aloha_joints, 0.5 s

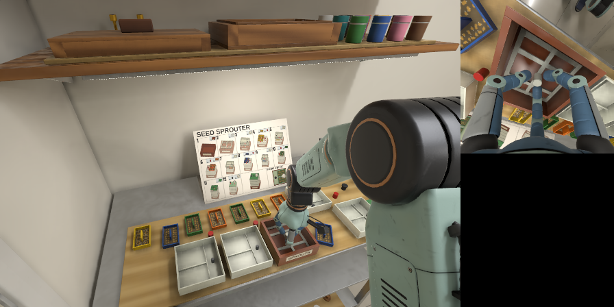R joints 15 20 113 4 36 -108, 417 -117 49, 3 -1 -100, -1 100 -1, 24, tips 0 -20 147, 17 10 146, -17 10 147. Torso joints 235. Base. Head -16 34. Camera 60 186 662, 80 -23 -56, -28 -96 0
[0.259, 0.343, 1.970, 0.061, 0.637, -1.881, 0.17, 0.000, -0.020, 0.147, 0.017, 0.010, 0.146, -0.017, 0.010, 0.147, 0.235, 0.000, 0.000, 0.000, -0.279, 0.595]

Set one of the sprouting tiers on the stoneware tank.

[0.228, 0.276, 1.940, 0.043, 0.740, -1.763, 0.18, 0.000, -0.020, 0.147, 0.018, 0.011, 0.146, -0.018, 0.010, 0.147, 0.235, 0.000, 0.000, 0.000, -0.279, 0.595]
